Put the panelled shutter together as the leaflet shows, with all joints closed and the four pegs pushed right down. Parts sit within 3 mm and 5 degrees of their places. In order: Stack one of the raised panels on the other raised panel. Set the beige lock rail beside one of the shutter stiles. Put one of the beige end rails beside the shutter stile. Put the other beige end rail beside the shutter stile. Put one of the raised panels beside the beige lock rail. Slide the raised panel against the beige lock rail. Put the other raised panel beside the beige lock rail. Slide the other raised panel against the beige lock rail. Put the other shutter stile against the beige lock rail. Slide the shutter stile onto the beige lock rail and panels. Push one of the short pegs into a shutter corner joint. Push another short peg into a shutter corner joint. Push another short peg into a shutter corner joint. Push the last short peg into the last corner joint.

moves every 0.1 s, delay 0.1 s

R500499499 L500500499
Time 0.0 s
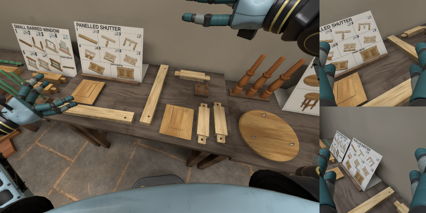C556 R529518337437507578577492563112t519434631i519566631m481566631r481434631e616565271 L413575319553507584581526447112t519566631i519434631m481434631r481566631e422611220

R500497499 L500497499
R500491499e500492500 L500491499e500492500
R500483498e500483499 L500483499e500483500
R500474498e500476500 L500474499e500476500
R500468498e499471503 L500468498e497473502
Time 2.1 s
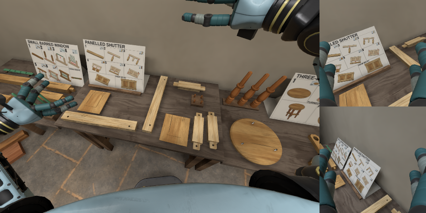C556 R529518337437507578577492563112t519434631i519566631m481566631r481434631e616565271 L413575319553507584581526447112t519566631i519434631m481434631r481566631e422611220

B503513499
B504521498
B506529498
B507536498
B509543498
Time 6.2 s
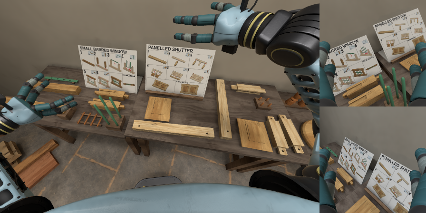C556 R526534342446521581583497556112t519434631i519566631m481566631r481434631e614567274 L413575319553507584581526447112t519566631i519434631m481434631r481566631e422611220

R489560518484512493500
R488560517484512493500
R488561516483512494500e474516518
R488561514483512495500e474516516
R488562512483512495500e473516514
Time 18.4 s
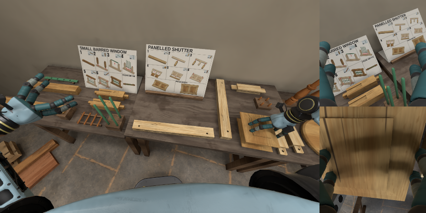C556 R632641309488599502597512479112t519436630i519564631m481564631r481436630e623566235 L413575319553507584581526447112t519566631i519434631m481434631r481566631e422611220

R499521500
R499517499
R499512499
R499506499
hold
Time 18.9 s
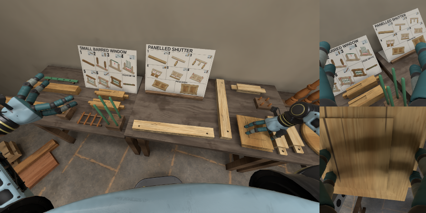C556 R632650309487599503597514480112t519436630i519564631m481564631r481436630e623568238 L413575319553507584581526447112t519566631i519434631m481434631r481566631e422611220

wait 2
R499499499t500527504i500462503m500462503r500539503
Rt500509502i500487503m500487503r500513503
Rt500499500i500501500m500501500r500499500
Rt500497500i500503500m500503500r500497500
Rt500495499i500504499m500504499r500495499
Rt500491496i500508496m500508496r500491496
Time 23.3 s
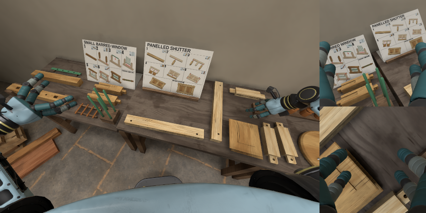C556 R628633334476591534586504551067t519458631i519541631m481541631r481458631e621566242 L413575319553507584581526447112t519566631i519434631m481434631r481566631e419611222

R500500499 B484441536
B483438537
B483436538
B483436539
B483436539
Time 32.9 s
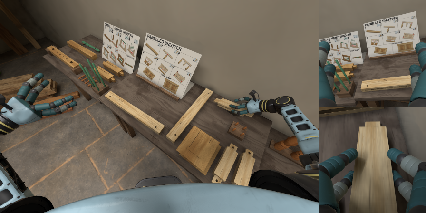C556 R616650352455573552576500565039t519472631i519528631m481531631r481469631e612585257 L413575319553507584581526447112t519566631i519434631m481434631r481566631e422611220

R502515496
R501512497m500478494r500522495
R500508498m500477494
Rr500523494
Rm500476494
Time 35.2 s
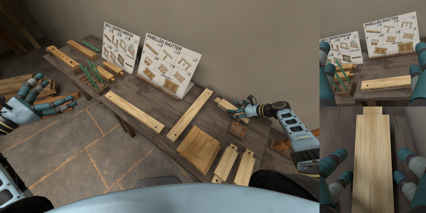C556 R618657350456573552576500565067t519459631i519542631m481539631r481461631e609587259 L413575319553507584581526447112t519566631i519434631m481434631r481566631e422611220

R500492499496500496500m500502500r500498500
R501486498491500492500
R501480497488500489500
R502479496487500488500
R501484497490500491500
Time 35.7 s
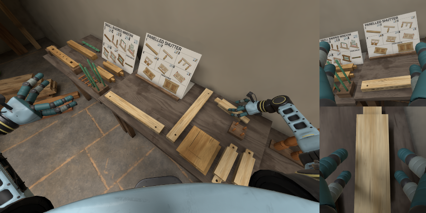C556 R618652350462582544576500565067t519458631i519542631m481542631r481458631e612584258 L413575319553507584581526447112t519566631i519434631m481434631r481566631e422611220

hold
hold
hold
hold
R497502501498500499500
R494506504497500498500
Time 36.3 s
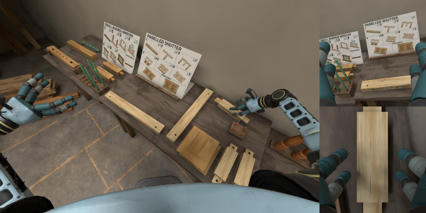C556 R619650349468587538576500565067t519458631i519542631m481542631r481458631e615580258 L413575319553507584581526447112t519566631i519434631m481434631r481566631e422611220

R493513505497501497500
R494519504497500497500
R496522502
R498519501
R499513499
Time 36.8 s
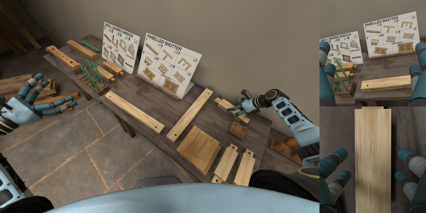C556 R617656351470589534576500565067t519458631i519542631m481542631r481458631e611583263 L413575319553507584581526447112t519566631i519434631m481434631r481566631e422611220

hold
hold
Rt500505500i500494500m500495500r500505500
Rt500511500i500488500m500488500r500511500
Rt500511500i500488500r500512500
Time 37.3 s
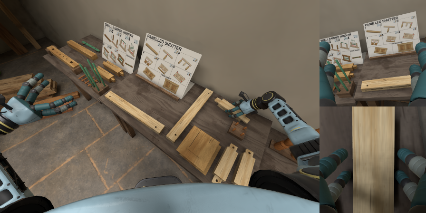C556 R617659351470589534576500565065t519459631i519541631m481542631r481458631e610584264 L413575319553507584581526447112t519566631i519434631m481434631r481566631e422611220

Rt500502500i500498500m500493500r500507500
Rt500506498i500489498m500490498r500509498
Rt500517496i500473493m500475494r500524494
Rt500527491i500459484m500461486r500538486
Rm500462486
hold
Ri500460484
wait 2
R499492499
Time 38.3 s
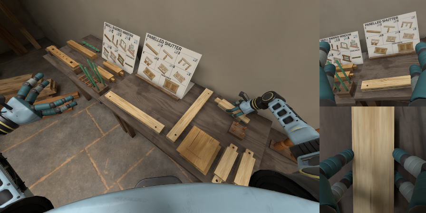C556 R617659351471589534576500565048t519469630i519533631m481533631r481468631e610584264 L413575319553507584581526447112t519566631i519434631m481434631r481566631e422611220

R499483499
R500467499e515483489
R500453497501501501500
R500444491502505501500
R499444483503509502500
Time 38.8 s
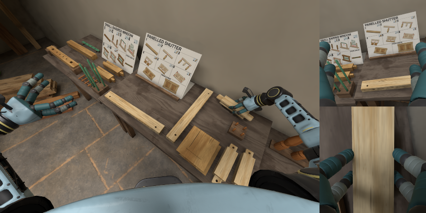C556 R617648351471589535576500564048t519469630i519533631m481533631r481468631e614580261 L413574319553507584581526447112t519566631i519434631m481434631r481566631e422611220

R498455479503510503500
R496469478503510504500
R495481480503509504500
R493487482503509503500
R493489484503508503500
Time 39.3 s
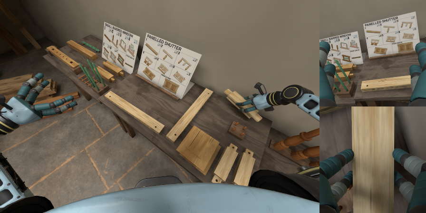C556 R617633343474586543585500552048t519469630i519533631m481533631r481468631e624562248 L413574319553507584581526447112t519566631i519434631m481434631r481566631e422611220

R496490486502506502500
R500493490501504501500
hold
R500498498
hold
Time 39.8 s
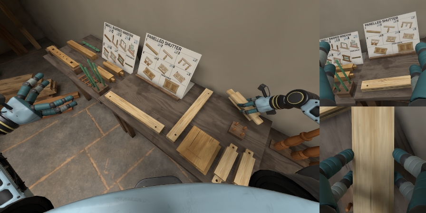C556 R616631339475585547589500546048t519469630i519533631m481533631r481468631e625561241 L413574319553507584581526447112t519566631i519434631m481434631r481566631e422611220

hold
hold
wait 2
R498499499
hold
R498498499
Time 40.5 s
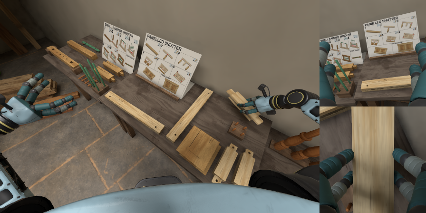C556 R616631339475585547589500546048t519469630i519533631m481533631r481468631e625561240 L413575319553507584581526447112t519566631i519434631m481434631r481566631e422611220

hold
hold
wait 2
R499499499 B501504498
B502509496
B503514493
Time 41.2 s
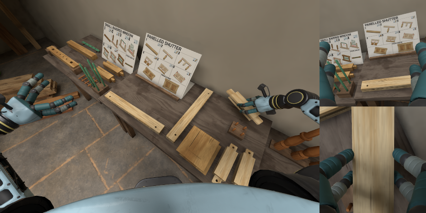C556 R615631339475585547589501546048t519469630i519533631m481533631r481468631e624561240 L413574319553507584581526447112t519566631i519434631m481434631r481566631e421611220

B503519490
B504525487
B505530485
Rt500524493i500460483m500462485 B507534483
B508538481
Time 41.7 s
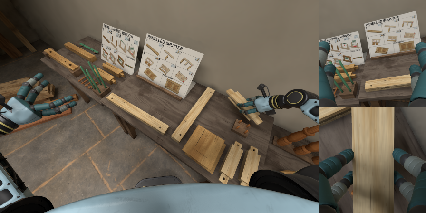C556 R615631339475585547589500546048t519469630i519533631m481533631r481468631e624561241 L413574319553507584581526447112t519566631i519434631m481434631r481566631e421611220

B508542478
B509547476
B510551475
B511554473
B512557471
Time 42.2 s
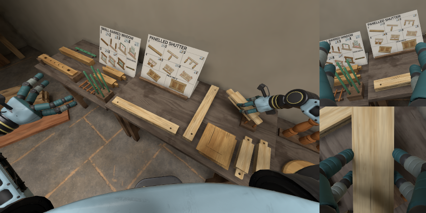C556 R615631339475585547589500546048t519469630i519533631m481533631r481468631e624561241 L413574319553507584581526447112t519566631i519434631m481434631r481566631e421611220

B513561469
B513564468
B513565466
B514567465
B515569465
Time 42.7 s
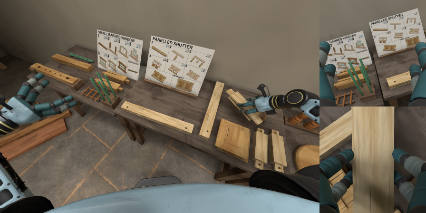C556 R615631339475585547589500546048t519469630i519533631m481533631r481468631e625561240 L413575319553507584581526447112t519566631i519434631m481434631r481566631e422611220

B515571465
B515571464
B515572463
B515572463
B515572463
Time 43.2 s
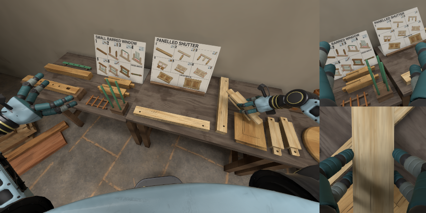C556 R615631339475585547589500546048t519469630i519533631m481533631r481468631e625561241 L413575319553507584581526447112t519566631i519434631m481434631r481566631e422611220

B515571464
B515570464
B514569465
B514567466
B513565467
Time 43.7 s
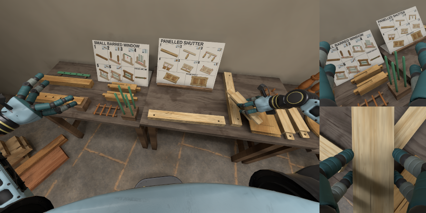C556 R615631339475585547589500546048t519469630i519533631m481533631r481468631e625561240 L413575319553507584581526447112t519566631i519434631m481434631r481566631e422611220

B513563468
B512561469
B512557471
B511554473
B510550475
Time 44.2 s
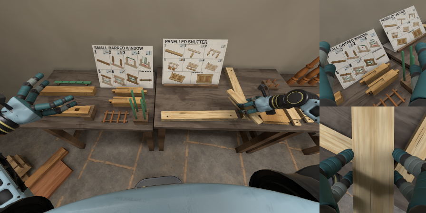C556 R615630339476585547589500546048t519469630i519533631m481533631r481468631e626561241 L413575319553507584581525447112t519566631i519434631m481434631r481566631e422611220

B509546476
B508542478
B507538481
B507533484
B506528486
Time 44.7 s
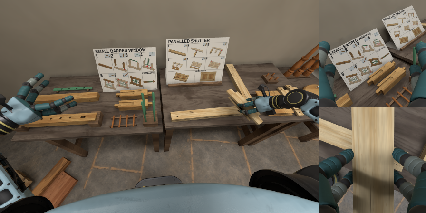C556 R615630339475585547589500546048t519469630i519533631m481533631r481468631e626561240 L413575319553507584581526447112t519566631i519434631m481434631r481566631e422611220

B504524488
B503519490
B503514493
B502508496
hold
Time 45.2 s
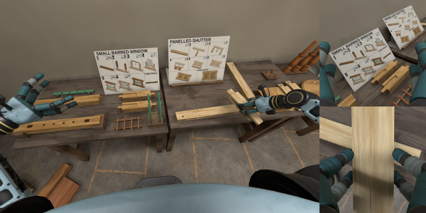C556 R615630339476585547589500546048t519469630i519533631m481533631r481468631e626561240 L413575319553507584581526447112t519566631i519434631m481434631r481566631e422611220

hold
hold
hold
hold
hold
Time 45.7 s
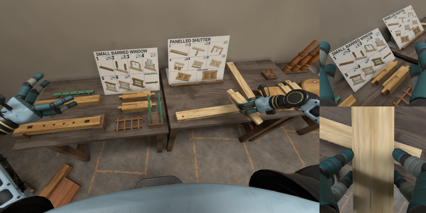C556 R615631339475585547589500546048t519469630i519533631m481533631r481468631e625561240 L413574319553507584581526447112t519566631i519434631m481434631r481566631e421611220

R497500494501502500500
R496502488502505501500
R494505478505511501500
R492507470507516502500e486528452
R491508464508519502500e477537443
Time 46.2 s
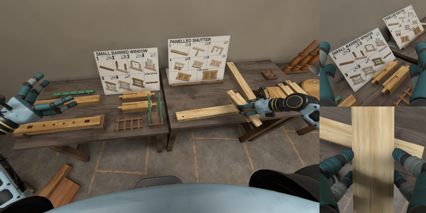C556 R614632336477584550591500541048t519469630i519533631m481533631r481468631e624565235 L413575319553507584581526447112t519566631i519434631m481434631r481566631e422611220

R490508463508519502500e468541442
R492507469507516502500e469533453
R493505478505512502500
R496503488
hold
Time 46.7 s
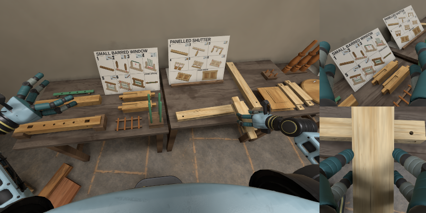C556 R611635324489577563598500517048t519469630i519533631m481533631r481468631e613578214 L413574319553507584581526447112t519566631i519434631m481434631r481566631e422611221

R499500498
hold
hold
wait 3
R501499500
hold
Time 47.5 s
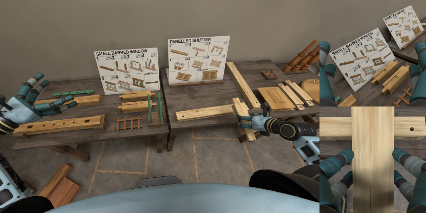C556 R611635322490577563599500515048t519469630i519533631m481533631r481468631e612579212 L413574319553507584581526447112t519566631i519434631m481434631r481566631e422611220

hold
hold
hold
R494502495499501499500
R486507490497501499500
R474515482493500499500
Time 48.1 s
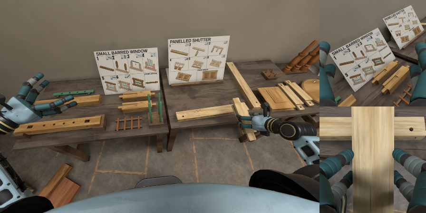C556 R611636322490577563599500515048t519469630i519533631m481533631r481468631e612579212 L413574319553507584581526447112t519566631i519434631m481434631r481566631e422611220

R464521476490500498500t500523494r500536486
R456527470487500498500
R454530469486500498500
R463532475489500498500e493510501
R475533485492500499500
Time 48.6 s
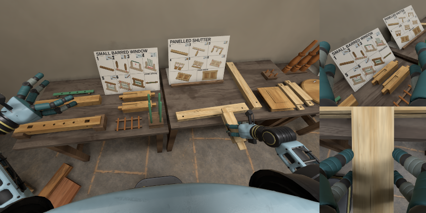C556 R596645313493585551599500514048t519468630i519533631m481533631r481468631e608582210 L413574319553507584581526447112t519566631i519434631m481434631r481566631e422611220

R487531495
R493527503
R496518511
R496509517
R497502520
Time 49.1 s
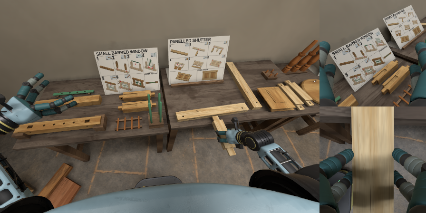C556 R589658311494589545599500514048t519468630i519533631m481533631r481468631e606588214 L413574319553507584581526447112t519566631i519434631m481434631r481566631e422611220

R497499522
R496498524
R495498527
R495498533500501500500
R494498537
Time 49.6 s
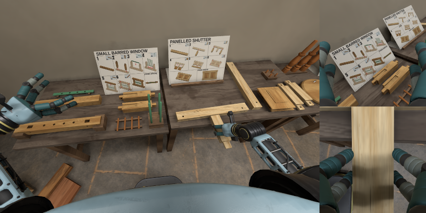C556 R588659321494589545599500514048t519468630i519533631m481533631r481468631e606593223 L413574319553507584581526447112t519566631i519434631m481434631r481566631e422611220

R494499541501501500500e494512538
R493498542501501500500
R494498542501502500500
R494498542
R494498543
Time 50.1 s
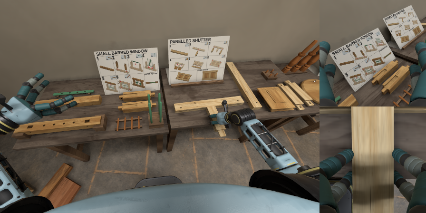C556 R586659337494589545599500513048t519468630i519533631m481533631r481468631e603598239 L413575319553507584581526447112t519566631i519434631m481434631r481566631e422611220

R493499542501501500500
R493499542501502500500
R493499541
R494498539
R495499537501501500500
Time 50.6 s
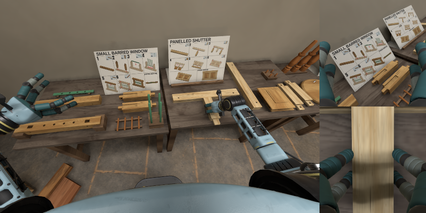C556 R584659356495589545599500511048t519468630i519533631m481532631r481468631e596601256 L413575319553507584581526447112t519566631i519434631m481434631r481566631e422611220

R496498532
R496498527
R497498523
R497498521
R498498515
